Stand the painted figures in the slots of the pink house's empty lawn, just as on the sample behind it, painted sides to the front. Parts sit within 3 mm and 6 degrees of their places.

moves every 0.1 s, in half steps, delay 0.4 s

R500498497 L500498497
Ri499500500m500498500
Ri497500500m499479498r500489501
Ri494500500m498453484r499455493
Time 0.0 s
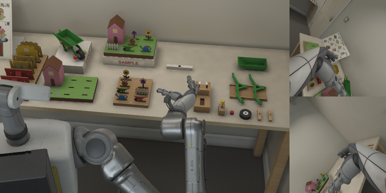C543 R525767547461518590592500540104t509490633i525612635m507613635r489613631e529814425 L353745592556521580582470450104t509510633i525388635m506387635r489387631e268756528

Ri493500499m500442458r499437468
Rm501458454r500446443
Rm502482467r501475449
Rr501495476
Rm500499493r501499493
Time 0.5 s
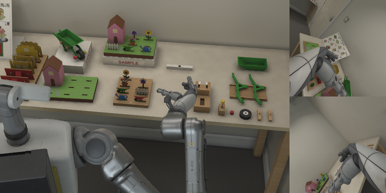C543 R525767547461518590592500540088t509490633i520612635m505576626r488582629e529814425 L353745592556521580582470450104t509510633i525388635m506387635r489387631e269756529

Rm500500495r501501497
hold
B499500495
B496499483
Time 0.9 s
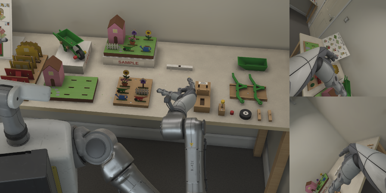C543 R525767547461518590592500540074t509490633i517612634m507547585r489543574e529814425 L353745592556521580582470450104t509510633i525388635m506387635r489387631e269756529

B492498467
B488498451
B484498439
B482498432
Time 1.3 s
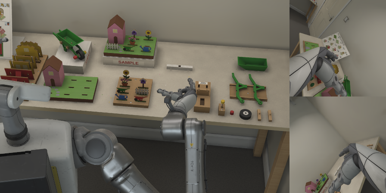C543 R526767546462518591592500539074t509490633i517612634m507547581r490544571e529814424 L354745593557521579581470450104t509510633i525388635m506387635r489387631e269756529

R497498497 B482497429
B483497430
L497500500 B484498436
B487498446
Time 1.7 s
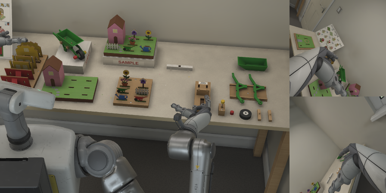C543 R540767522476518595597500525074t509490633i517612634m507547580r490544571e525814404 L377745593568521570573470438104t509510633i525388635m506387635r489387631e281756541

B490499460
B494499476
hold
hold
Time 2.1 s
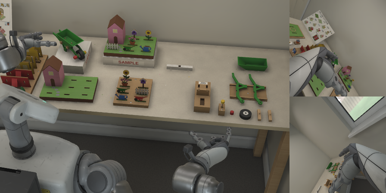C543 R552767487495518598600500506074t509490633i517612634m507547580r490544571e514814374 L407745588580521556560471425104t509510633i525388635m506387635r489387631e302756557

hold
hold
hold
hold
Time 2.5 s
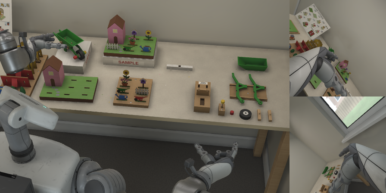C543 R554767476500518598600500500074t509490633i517612634m507547580r490544571e509814363 L415745586584521551555471422104t509510633i525388635m506387635r489387631e312756562

hold
hold
hold
hold
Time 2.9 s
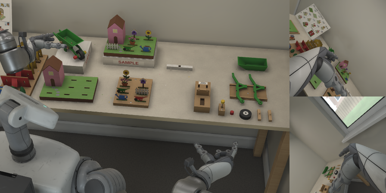C543 R554767476500518598600500500074t509490633i517612634m507547580r490544571e509814363 L415745586584521551555471422104t509510633i525388635m506387635r489387631e312756562

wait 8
R496498502503498503500
R494496508506494508500
R491494516510490516500
R489490525515486526500
R487488534520482532500
R485482540523476541500
R481476544527472549500
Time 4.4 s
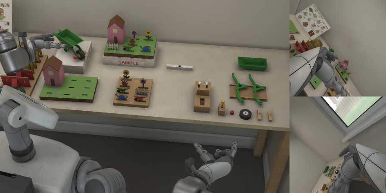C543 R554767477498516599600502501074t509490633i517612634m507547580r490544571e509814364 L415745586584521551555470422104t509510633i525388635m506387635r489387631e312756562

R479470550529468559500
R479464553530462567500
R479458558527458576500
R477456567526454587500
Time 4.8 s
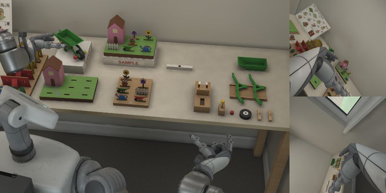C543 R551764484484501599596524516074t509490633i517612634m507547580r490544571e516816369 L415745586584521551555470422104t509510633i525388635m506387635r489387631e312756562

R474462577518450596500
R467478588507450597500
R458498596495452593500e555498586
R447510599483454591500e550498590
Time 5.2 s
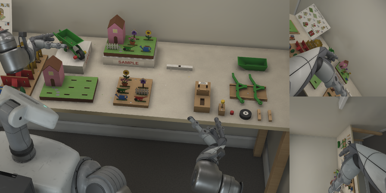C543 R546756495466469589567558546074t509490633i517612634m507547580r490544571e527818381 L415745586584521551555470422104t509510633i525388635m506387635r489387631e312756562

R439518603473454590500e547494593
R430522604463452590500e545486596
R423528603455452587500e542478596
R417530598444454584500e540470595
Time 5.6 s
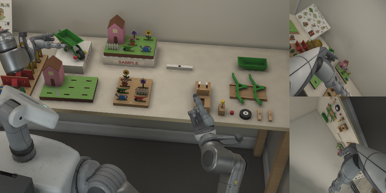C543 R540750513470440574497579562074t509490633i517612634m507547580r490544571e540818399 L415745586583521551555471422104t509510633i525388635m506387635r489387631e312756562

R411536592434456581500e539464593
R409542585427460577500e536456591
R411546577419464573500e531450590
R416550568413468565500
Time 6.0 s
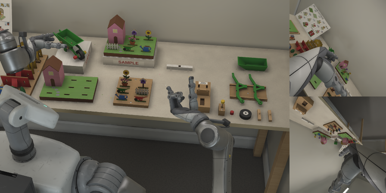C543 R527755535483444581431565530074t509490633i517612634m507547580r490544571e549816419 L415745586583521551555471422104t509510633i525388635m506387635r489387631e312756562

R422554557409474561500
R432556550405482556500
R444558541404488552500e518430562
R459556533402494548500e515426557
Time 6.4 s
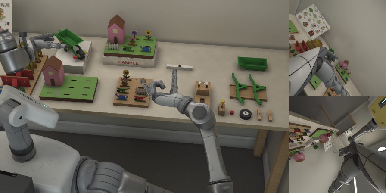C543 R509765554479481596403518483074t509490633i517612634m507547580r490544571e556808438 L415745586583521551555471422104t509510633i525388635m506387635r489387631e312756562

R472554526404502545500e512428544
R488550524405510540500e509430539
R503546521408516537500e506430536
R516540519414520537500e504432529
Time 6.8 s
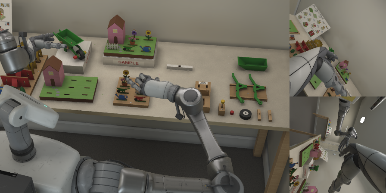C543 R494779566463533587411461476074t509490633i517612634m507547580r490544571e561795453 L415745586583521551555471422104t509510633i525388635m506387635r489387631e312756562

R527534518419526534500e503432518
R537530515423530532500e501436514
R546524513430534530500e501444508 Le500502500
R555518513436536529500e499448504 Le500500500
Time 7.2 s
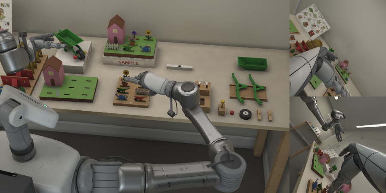C543 R491791570450569552428433519074t509490633i517612634m507547580r490544571e563780461 L415745586583521551555471422104t509510633i525388635m506387635r489387631e312756562

R558514512443538527500e497450503
R561510512450538525500e498458499
R560508509455536525500e498462496
R559504505462534523500e497462497
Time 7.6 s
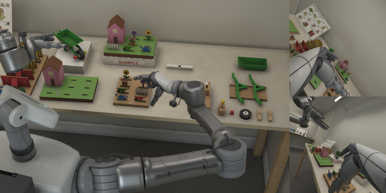C543 R498798573439576522453443567074t509490633i517612634m507547580r490544571e563767463 L415745586584521551555470422104t509510633i525388635m506387635r489387631e312756562

R556502503468532520500
R551500501472528518500
R544500501479524516500
R537500500484520513500e498482496
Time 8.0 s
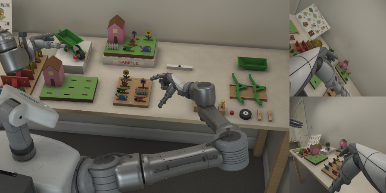C543 R511801575428569511484468594074t509490633i517612634m507547580r490544571e563757462 L415745586584521551555470422104t509510633i525388635m506387635r489387631e312756562

R528498501487516510500
R518498500490512505500
R508500499496506502500
R501498498
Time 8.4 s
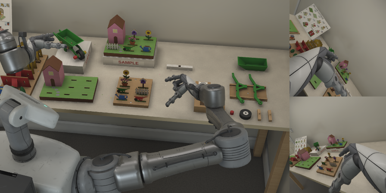C543 R521801576421560513507488599074t509490633i517612634m507547580r490544571e563752460 L415745586584521551555471422104t509510633i525388635m506387635r489387631e312756562

R497498497500500500500
hold
hold
R498496499
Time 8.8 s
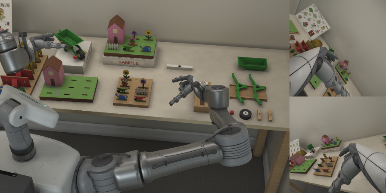C543 R526801576419557516516496599074t509490633i517612634m507547580r490544571e562750460 L415745586584521551555471422104t509510633i525388635m506387635r489387631e312756562

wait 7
R483496514t500503501i499497501
R470492529t501506501i499490502
R459492539500502500500t502509500i500487501
R457496542t501510500i500487500
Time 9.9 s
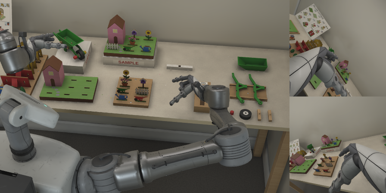C543 R526801576419557516516496599074t509490633i517612634m507547580r490544571e562750460 L415745586584521551555471422104t509510633i525388635m506387635r489387631e312756562

R457496542t501510500i500489500
R457496542t502510500i500490500
R457498542502502501500t502511500i500490500
R457500542t502510500i500489500
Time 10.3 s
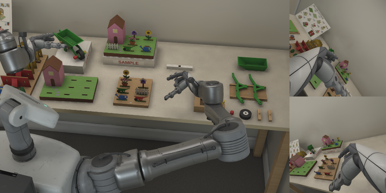C543 R520800582419557516517496599060t510498634i516600636m507547580r490544571e562750464 L415745586584521551555470422104t509510633i525388635m506387635r489387631e312756562

R457502542t502510500i500489500
R457504542500502500500t502510500i500489500
R459512542t501508500i500489500
R459520539t501507500i500489500
